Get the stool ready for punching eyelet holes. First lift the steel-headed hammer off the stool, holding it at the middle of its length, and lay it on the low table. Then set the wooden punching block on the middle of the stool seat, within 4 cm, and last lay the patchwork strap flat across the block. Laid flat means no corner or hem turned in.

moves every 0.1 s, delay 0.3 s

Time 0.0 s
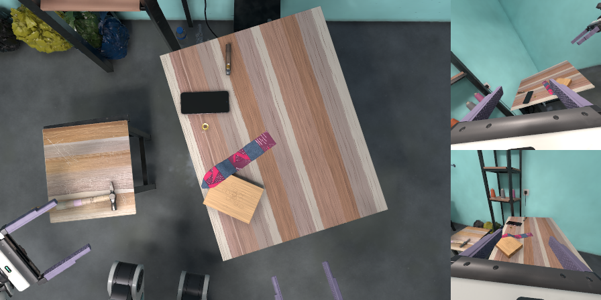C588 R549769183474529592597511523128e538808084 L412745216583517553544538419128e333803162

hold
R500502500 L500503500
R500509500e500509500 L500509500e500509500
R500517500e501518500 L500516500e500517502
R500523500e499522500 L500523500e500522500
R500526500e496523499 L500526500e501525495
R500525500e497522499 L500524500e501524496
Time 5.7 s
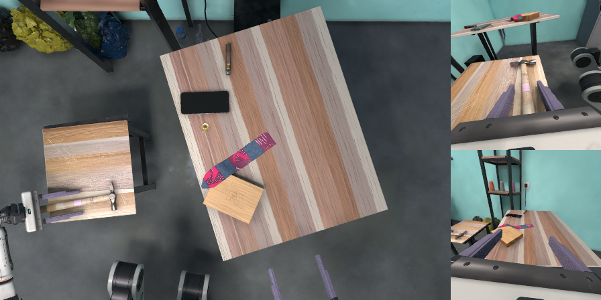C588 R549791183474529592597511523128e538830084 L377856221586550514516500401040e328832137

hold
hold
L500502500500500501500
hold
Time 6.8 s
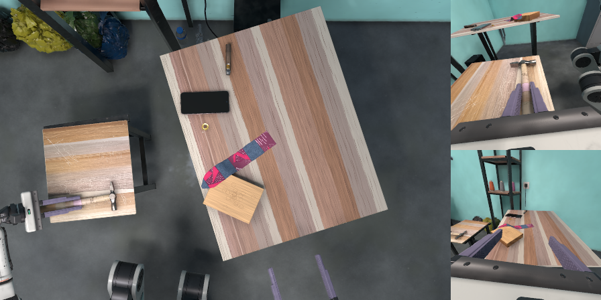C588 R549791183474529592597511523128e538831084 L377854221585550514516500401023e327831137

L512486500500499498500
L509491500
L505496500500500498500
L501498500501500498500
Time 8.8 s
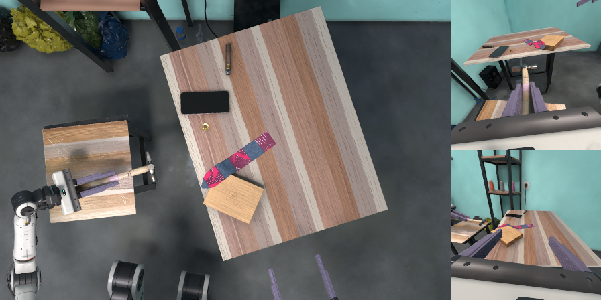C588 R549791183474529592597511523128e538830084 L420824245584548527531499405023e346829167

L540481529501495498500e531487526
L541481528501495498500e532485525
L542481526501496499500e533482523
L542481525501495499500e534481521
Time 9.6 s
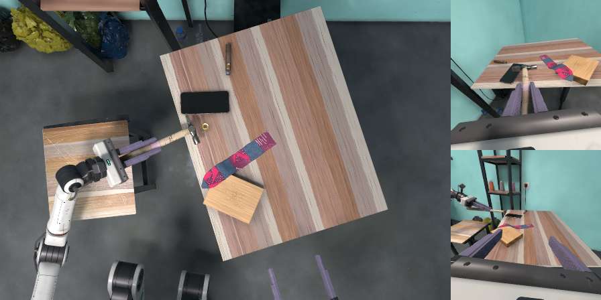C588 R549791183474529592597511523128e538830084 L456809270579547539544500410023e374815188

L547488516500495499500e537475508
L548493515500495500500e538474504
L548503512501495500500e537477501
L547514509501494500500e530478500
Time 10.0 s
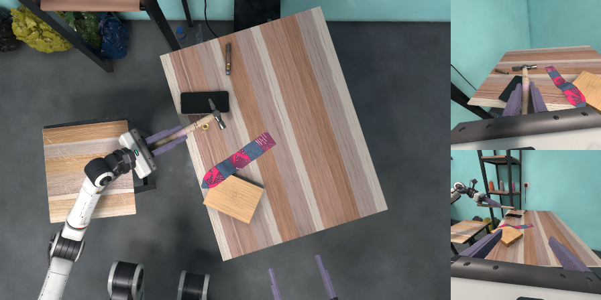C588 R549791183474529592597511523128e538830084 L476802277576547544550499413023e390804193

L540528506500494500500e521483500
L531537503500495500500e517490498
L522541500500496500500e515498496
L515538498500497500500e513501495
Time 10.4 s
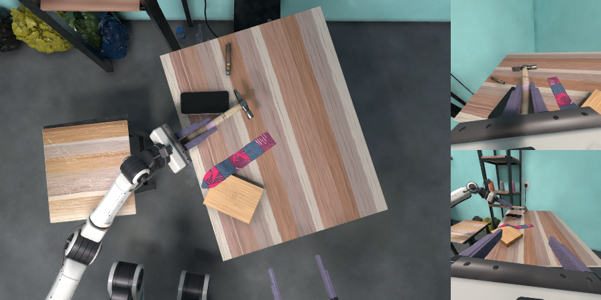C588 R549791183474529592597511523128e538830084 L499807282571549551559500419023e403794193

R500500500 L506533498e507506496
L499527498e501510498
L498521498e500509499
L499517499500500501535e503506498
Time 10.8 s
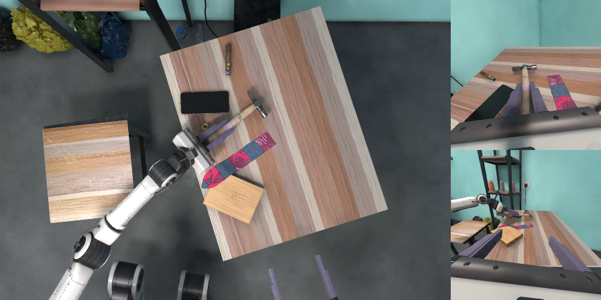C588 R549791183474529592597511523128e538830084 L506823281568549554562500422023e409794190

L500511500
L500504500499500501500
hold
hold
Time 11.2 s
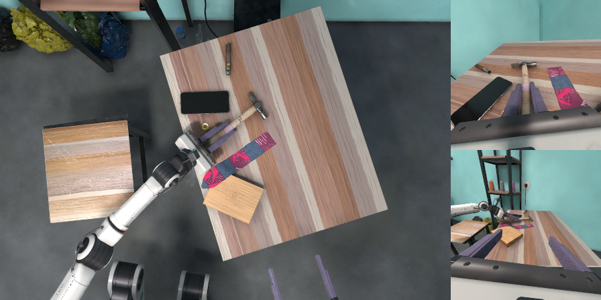C588 R549791183474529592597511523128e538831084 L506830281568549554562500422024e409796189

hold
hold
hold
R498501504 L499493499
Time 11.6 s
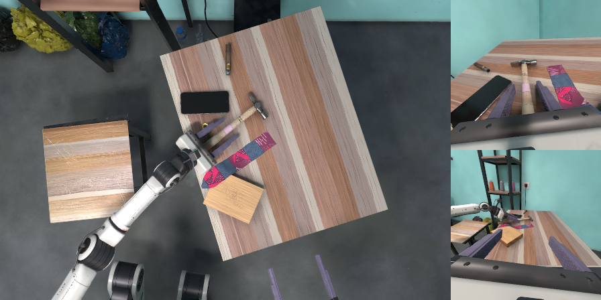C588 R549791183474529592597511523128e538830084 L506830281568550554562500422058e409796189

R495502510499499499500 L497485498
R490503517499498498500 L491478493
R487505522499498498500 L484473487
R483506528498497498500 L472475481500499500500
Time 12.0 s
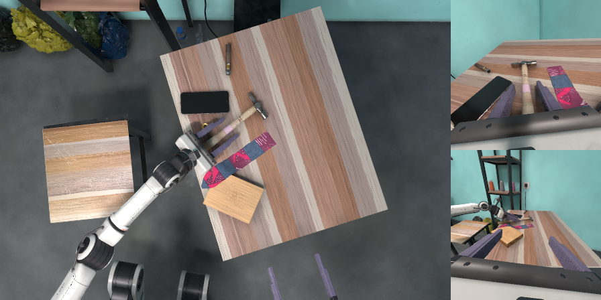C588 R548792185474530592597510524128e539830084 L505827281568550554562500422058e407796190

R481507533498495497500 L463479478
R479509535498493497500 L458480484499499500500
R477511534497491498500 L456476492
R476513533497489498500 L455475498499500501500
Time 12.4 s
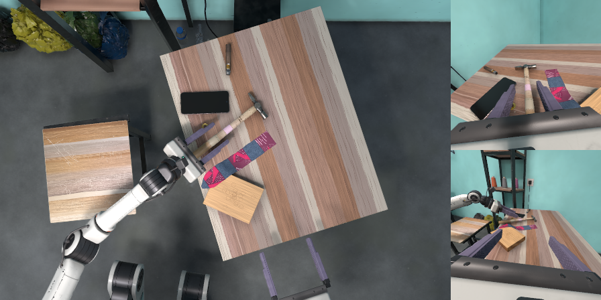C588 R541794198470533589595507529128e545827089 L493816273567550555563500423058e391805192

R476514531497487497500 L456474503
R479514526497487497500 L457473506500499500500
R482514521497487496500 L456472508
R486513515497486496500 L456473508499499501500
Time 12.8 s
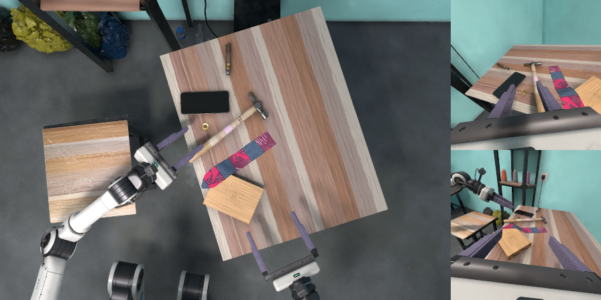C588 R530801214455540580588506547128e553820099 L472804273566551555564500423058e375805194

R490512510497486496500 L457472509
R493511506497486497500 L458472509500499500500
R495510504498486496500 L457473509500499500500e481488501
R496510502498486496500 L457473508
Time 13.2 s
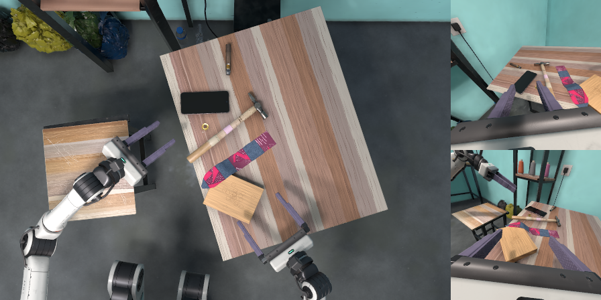C588 R524807220442547567577504564128e557815110 L452792277565551556566500424058e364799196

R497511501498486496500 L457473508499499500500
R498510500498487495500 L457474508
R499510499498487495500 L458473508500499501500
R500509498499488496500 L457473509500498501500
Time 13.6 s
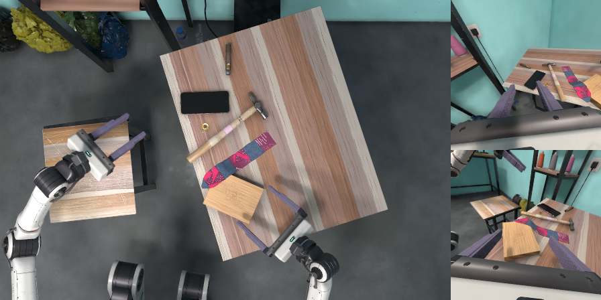C588 R523811221432552551561502579128e558811119 L433780281564551557567500425058e355793196

R500508497499489497500 L458474508
R500505498499491497500 L462476507
R501504499499494497500 L467479507500499500500
R501503499500497498500 L476485505
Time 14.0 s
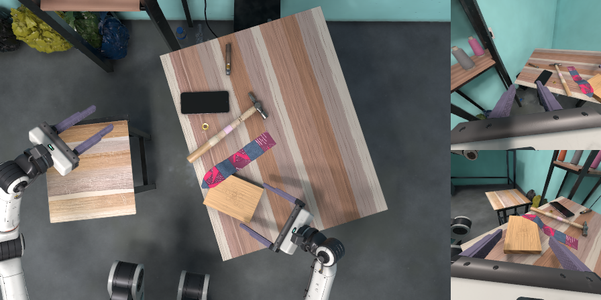C588 R522815220427557539547500588128e558808127 L417769284563552558568500426058e348785196

L486491503
R500501500500499500500 L494496502
hold
hold
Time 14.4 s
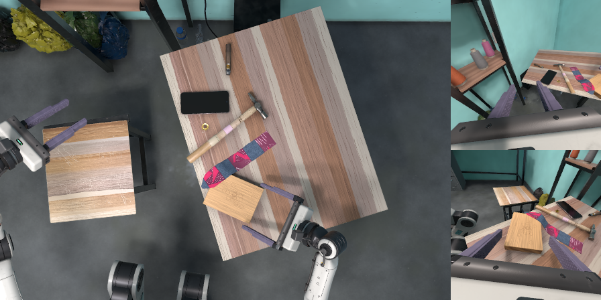C588 R523816220427559534541500591128e557807130 L406762286563552558568500427058e345779196

L500501500
hold
hold
R494502502
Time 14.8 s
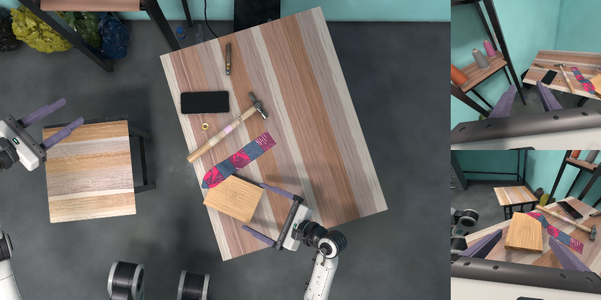C588 R523816220426559533541500591128e557807130 L405762286562552558568500427058e345779196

R488505505
R480510509
R474514511
R474516510
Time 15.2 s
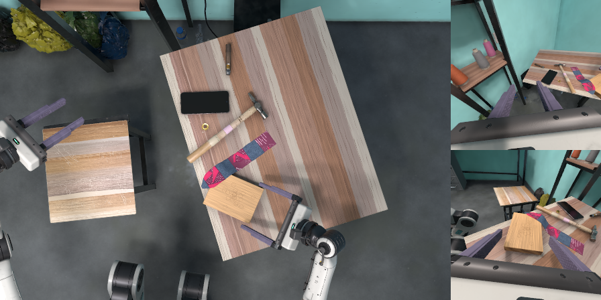C588 R519817221426559533541500591128e557808131 L405762286562552559568500427058e345779196

R479516508e489512505
R486516506
R492516504
R497514501
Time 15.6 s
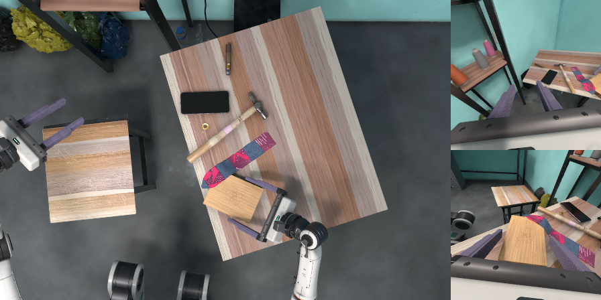C588 R510824225426559533541500591128e552813134 L405762286562552559568500427058e345779196

R498512500
hold
R500502500
hold
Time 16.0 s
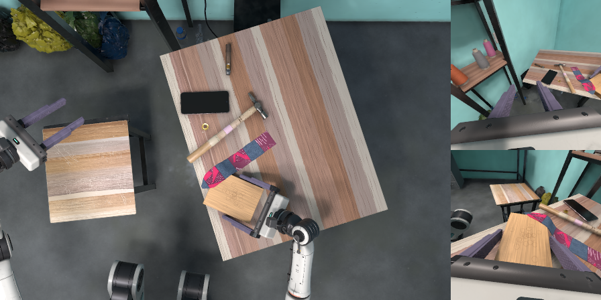C588 R507830226426559533541500591128e551815133 L405762286562552558568500427058e345779196

R500500500499500500460
R500500500500500500460
R500500500500500500460
R500500500500500500460
R500500500500500500490
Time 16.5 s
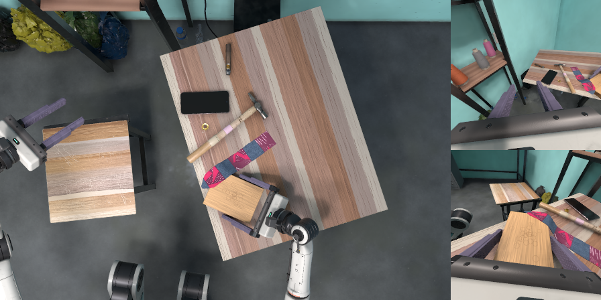C588 R507830226426559533541500591128e550815133 L405762286562552558568500427058e345779196

R500500500500500500490
R500500500500500500490
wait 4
R499496497
R498492493
R495489484
R491490476
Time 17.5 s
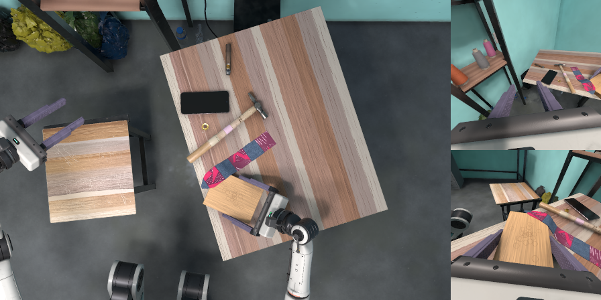C588 R507830226426559533541500591120e551815133 L405762287562552558568500427058e345779196

R488491469
R486492466
R486493468e505503475
R488494474
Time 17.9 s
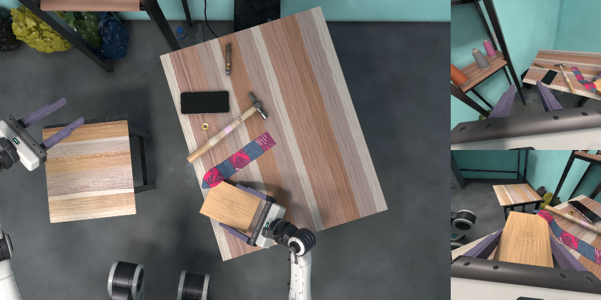C588 R503827216427559533541500591120e554816124 L405762287562552558568500427058e345779196

R491495482
R494496489
R497498495
R499499498
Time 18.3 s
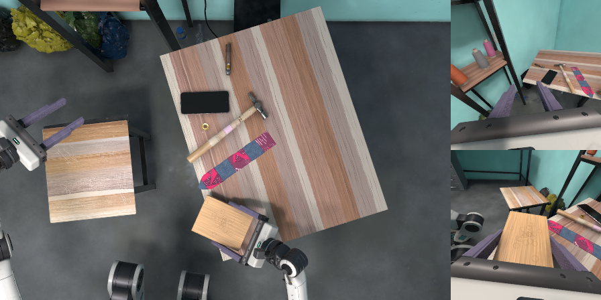C588 R498824204427559533541500591120e556816115 L405762286562552558568500427058e345779196

hold
hold
Re504494498
Re513482494
Re518473493
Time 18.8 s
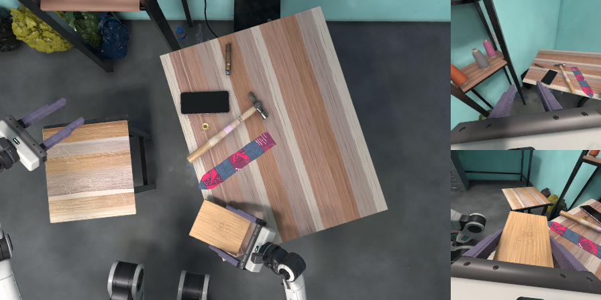C588 R497824203426559533541500591120e556816114 L405762286562552558568500427058e345779196

Re517471493
Re515471494
Re513472496
Re511474497
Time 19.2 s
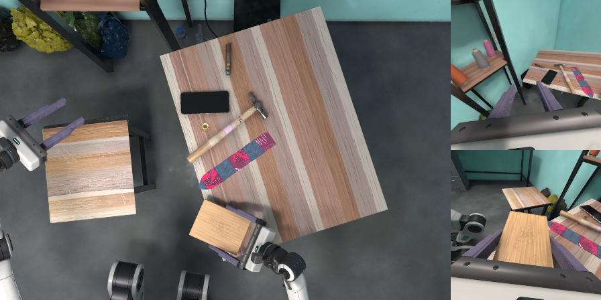C588 R497824203426559533541500591120e562806111 L405762286562552558568500427058e345779196

R499498501e508478500
R495496505e502492507
R488494510500500500500e496506516
R476494516500499499500
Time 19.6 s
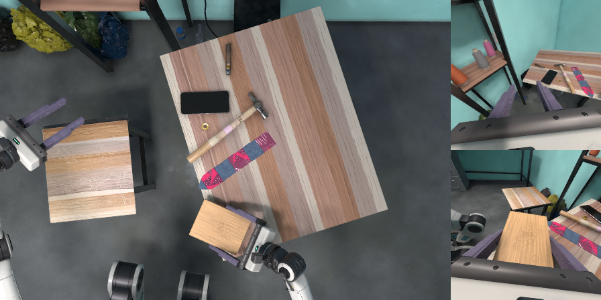C588 R497824203426559533541500591120e567795110 L405762286562552559568500427058e345779196

R465495521500499499500
R458497524500499499500
R455497525
R454498526500499499500
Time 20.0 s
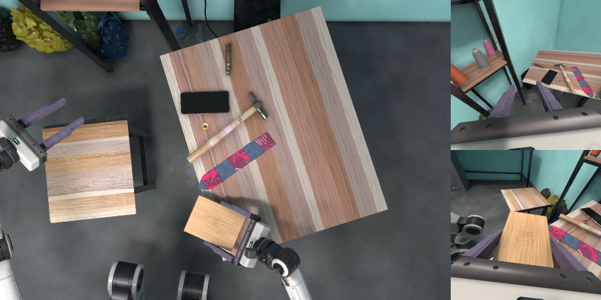C588 R487822210427561532540500592120e563801122 L405762286562552559568500427058e345779196

R454499526
R453500525500500499500
R453501524500499499500
R452502524
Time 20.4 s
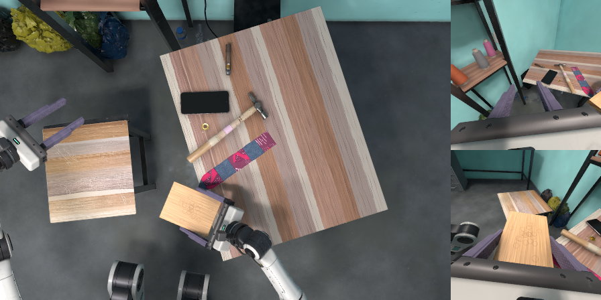C588 R469822221428562530538500592120e552806142 L405762286562552559569500427058e345779196

R452504523
R451505521501499500500
R451506520
R451508519501499501500
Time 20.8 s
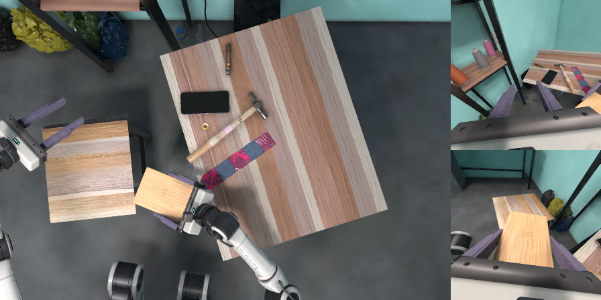C588 R448823232428564529537500593120e537807158 L405762286562552559569500427058e345779196

R451511517
R451513515500499502500
R450514513500499502500
R450516512501499502500
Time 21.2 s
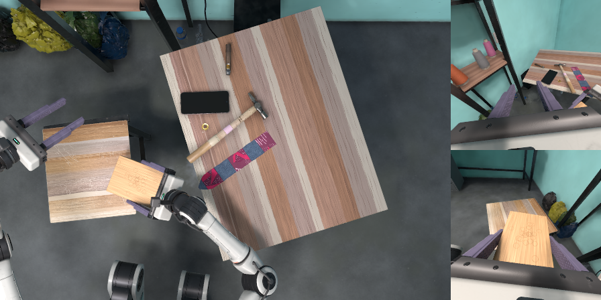C588 R424828242428564527535499594120e520806169 L405762286562552559569500427058e345779196

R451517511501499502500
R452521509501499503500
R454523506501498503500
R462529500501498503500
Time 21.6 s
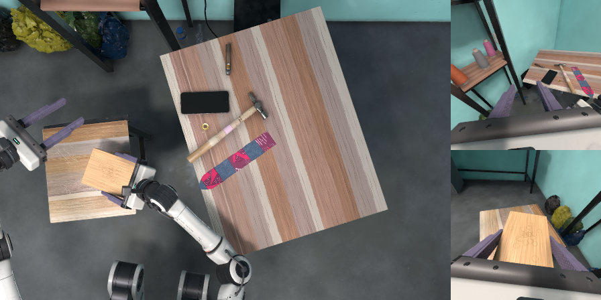C588 R402835247426562525533500595120e500806174 L405762286562552559569500427058e345779196

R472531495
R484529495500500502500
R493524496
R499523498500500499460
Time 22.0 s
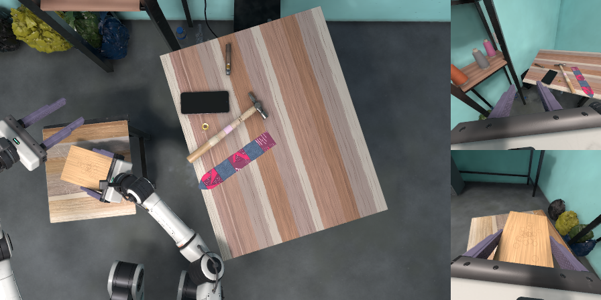C588 R384847248423560524530499595120e483807173 L405762286562552559568500427058e345779196

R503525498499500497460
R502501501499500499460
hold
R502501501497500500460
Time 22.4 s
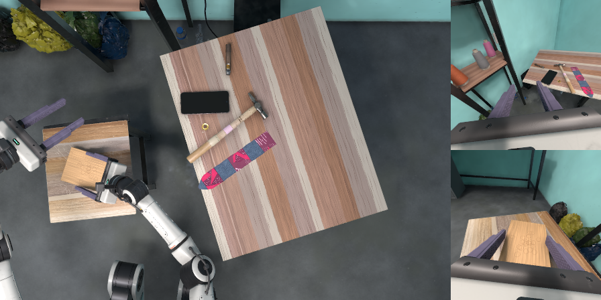C588 R381849248421556525529499596110e480808172 L405762286562552559568500427058e345779196

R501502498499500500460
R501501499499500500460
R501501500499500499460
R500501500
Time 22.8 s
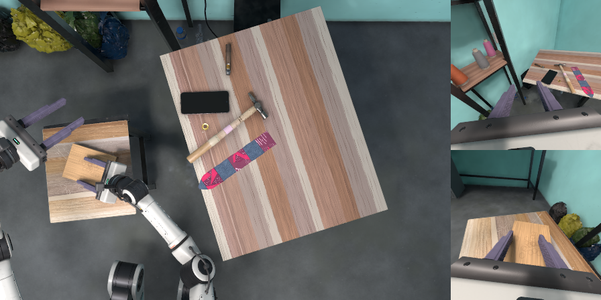C588 R381849248421556525530500595051e481808172 L405762286562552559568500427058e345779196

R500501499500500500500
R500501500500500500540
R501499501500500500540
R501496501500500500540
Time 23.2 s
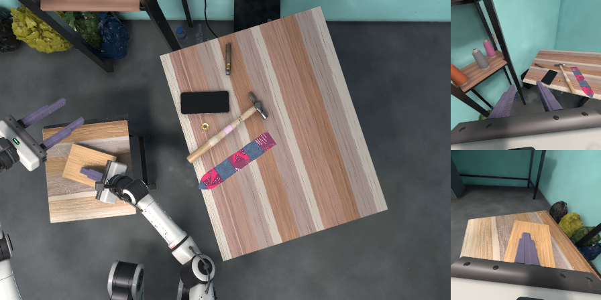C588 R381849248421557524530501595000e481808172 L405762286562552558568500427058e345779196

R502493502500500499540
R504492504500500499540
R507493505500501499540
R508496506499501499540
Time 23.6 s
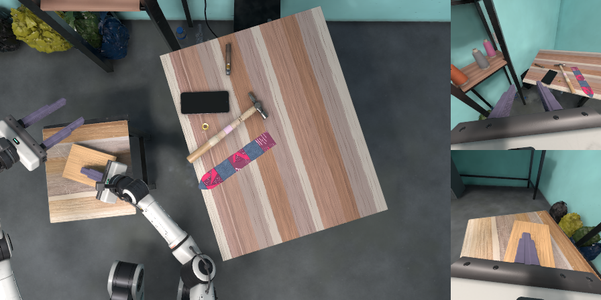C588 R382848248422557525530501595006e481807173 L405762286562552558568500427058e345779196

R506498505499500499540
R503499503500500499540
R501499501500500499531
R501500501500500500500
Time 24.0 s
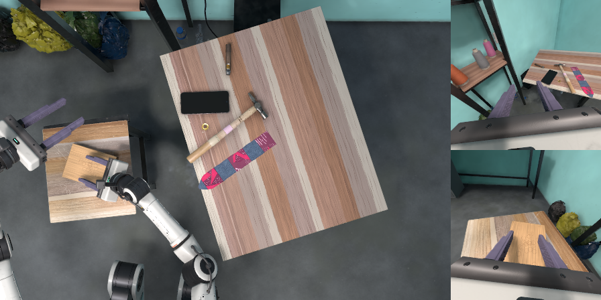C588 R385845250423559525531501595088e482805174 L405762286562552558568500427058e345779196

hold
R500501500
hold
Re503495503
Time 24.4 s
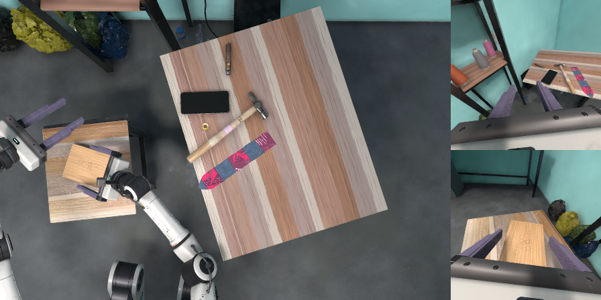C588 R385845251423559524531501595128e482805174 L405762286562552558568500427058e345779196

Re507490506
Re507488506
Re506488506
R500499500e505488506
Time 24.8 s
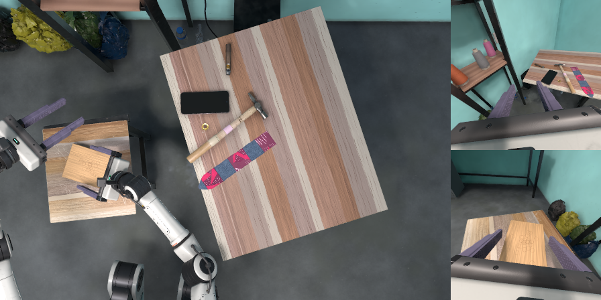C588 R385845251423559525531501595128e484802175 L405762286562552558568500427058e345779196

R500502500e503490504
R499508500
R500514500
R499517499
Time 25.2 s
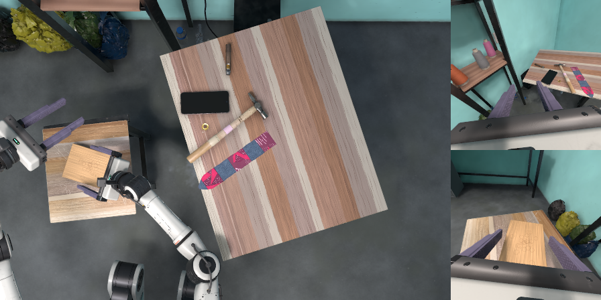C588 R385845251423559525531501595128e486797178 L405762286562552559568500427058e345779196

R500517501
R499516500
R499512499
R500506500
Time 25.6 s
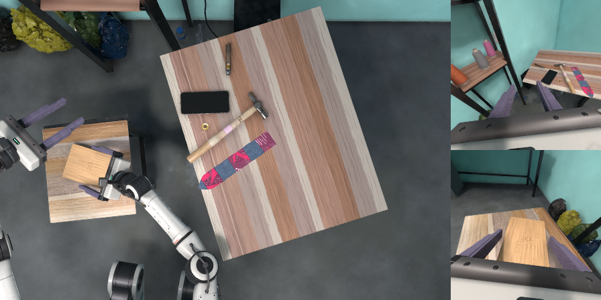C588 R385852251423559525531501595128e483800176 L405762286562552558568500427058e345779196

R501502501
R500500500
R500500500500500500460
R500500500500500500460
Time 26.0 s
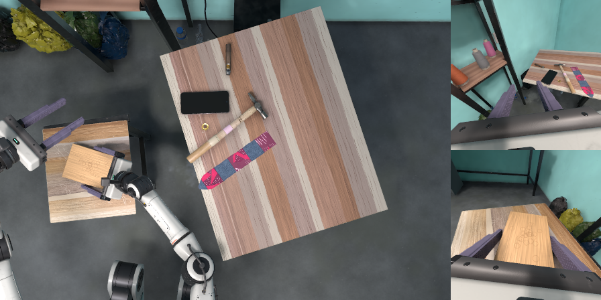C588 R385855251423559525531501595128e481802175 L405762286562552558568500427058e345779196

R500500500500500500460
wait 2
R500500500500500500490
R500500500500500500490
R500500500500500500490
